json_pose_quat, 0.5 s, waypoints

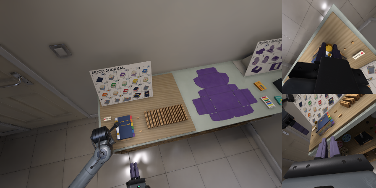R 172 45 870, 94 20 -26, 5 -87 -48, 13. L 309 191 899, -1 0 -100, 76 65 -1, 22. Base. Head 0 62. Camera 224 0 1688, 47 0 -88, 0 -100 0
{"right": {"position": [0.172, 0.045, 0.870], "rotation": [0.219, -0.785, 0.123, -0.566], "gripper": 0.013}, "left": {"position": [0.309, 0.191, 0.899], "rotation": [0.004, -0.418, -0.909, 0.001], "gripper": 0.022}, "base": [0.000, 0.000, 0.000], "head": [-0.002, 1.084]}

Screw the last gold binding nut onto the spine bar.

{"right": {"position": [0.173, 0.046, 0.870]}, "left": {"position": [0.352, 0.160, 0.896], "rotation": [0.000, -0.151, -0.988, 0.000], "gripper": 0.016}}
